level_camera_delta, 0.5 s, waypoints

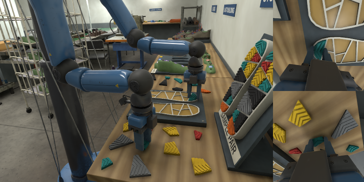R 3 416 491, 0 100 0, -55 0 -83, 38. L 260 397 794, 2 100 -1, -89 2 45, 32. Base. Camera 432, -2 41 91, 100 5 0

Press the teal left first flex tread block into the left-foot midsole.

R504473499500501500490 L500499500502499502515 B499499500
